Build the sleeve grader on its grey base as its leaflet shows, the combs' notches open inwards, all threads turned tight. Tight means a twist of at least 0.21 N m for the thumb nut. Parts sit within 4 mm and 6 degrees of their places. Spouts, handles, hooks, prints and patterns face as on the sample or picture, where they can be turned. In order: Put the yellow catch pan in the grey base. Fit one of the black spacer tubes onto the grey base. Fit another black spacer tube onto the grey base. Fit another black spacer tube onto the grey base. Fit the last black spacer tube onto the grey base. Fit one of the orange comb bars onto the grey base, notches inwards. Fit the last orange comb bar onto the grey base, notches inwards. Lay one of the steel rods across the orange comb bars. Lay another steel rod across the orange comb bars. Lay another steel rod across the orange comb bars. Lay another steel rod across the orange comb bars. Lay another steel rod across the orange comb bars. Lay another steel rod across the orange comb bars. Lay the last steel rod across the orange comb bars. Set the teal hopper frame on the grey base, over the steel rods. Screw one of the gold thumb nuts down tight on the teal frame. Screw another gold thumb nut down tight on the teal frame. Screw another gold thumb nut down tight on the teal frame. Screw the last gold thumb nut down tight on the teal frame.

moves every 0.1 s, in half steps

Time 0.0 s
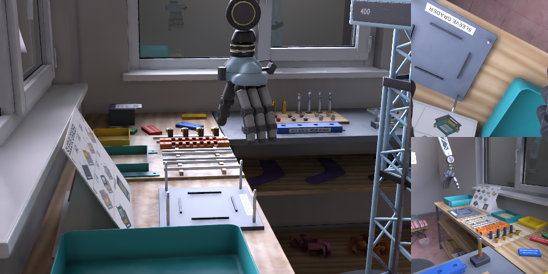C516 R523589588500600500550500413152t500408676i530590678m500590678r470590678e565413592

hold
B500500498
B500500494
B500500487
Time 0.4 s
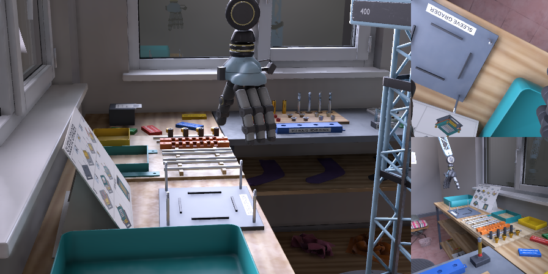C516 R522589589500600500549500413152t500408676i530590678m500590678r470590678e565413593

B500500480
R499500503 B500500473
B500500466
B500500460
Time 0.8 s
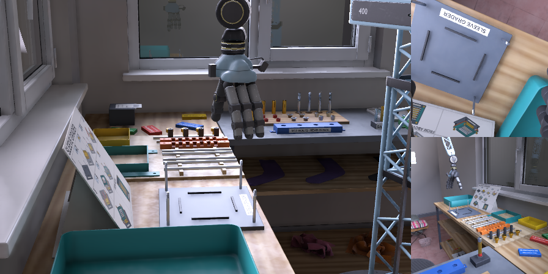C516 R517589598500600500543500410152t500408676i530590678m500590678r470590678e560413599

B500500454
R499500503 B500500449
B500500443
B500500438
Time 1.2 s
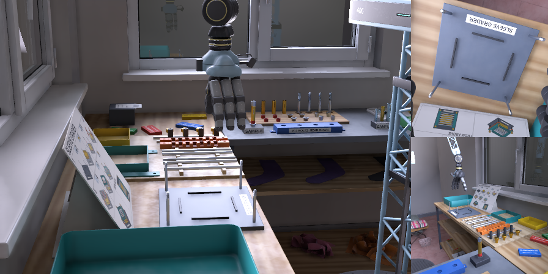C516 R509590622500600500528500404152t500408676i530590678m500590678r470590678e552413614

B500500433
B500500429
B500500425
B500500422
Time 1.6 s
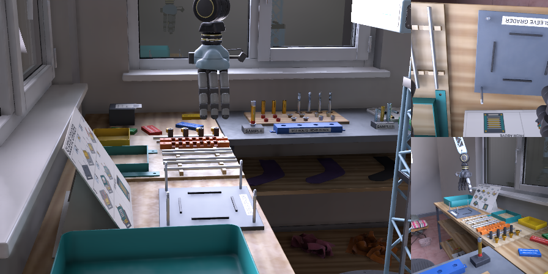C516 R504590653500600500508500400152t500408676i530590678m500590678r470590678e545413636

B500500419
R501498502 B500500417
B500500415
R501500502 B500500414
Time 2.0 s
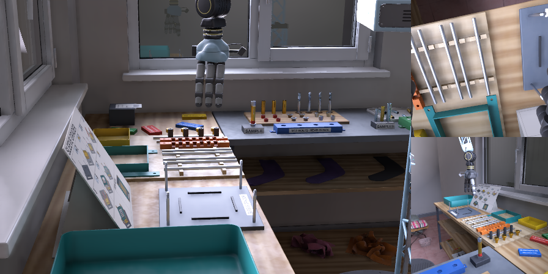C516 R506589689500600500485500401152t500408676i530590678m500590678r470590678e542412662

B500500414
B500500414
B500500414
B500500415
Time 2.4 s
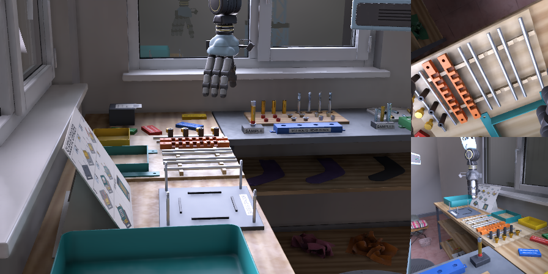C516 R517590725500600500461500408152t500408676i530590678m500590678r470590678e545413691

B500500417
B500500419
B500500422
B500500425
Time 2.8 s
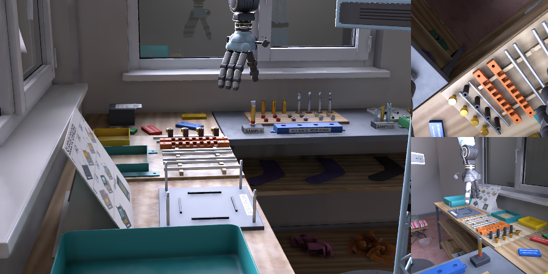C516 R533590752500600500444500417152t500408676i530590678m500590678r470590678e555413715

B500500429
B500500433
B500500438
R499500498 B500500442
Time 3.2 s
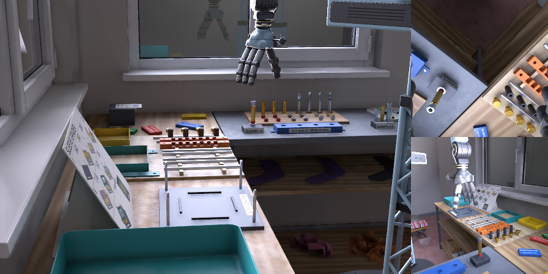C516 R554590776500600500428500431152t500408676i530590678m500590678r470590678e567413734

B500500448
B500500454
B500500460
R497498499 B500500466
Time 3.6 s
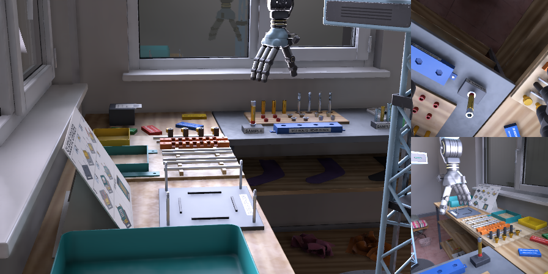C516 R569590788500600500419500441152t500408676i530590678m500590678r470590678e577413746

B500500472
B500500479
B500500486
R499500498 B500500493
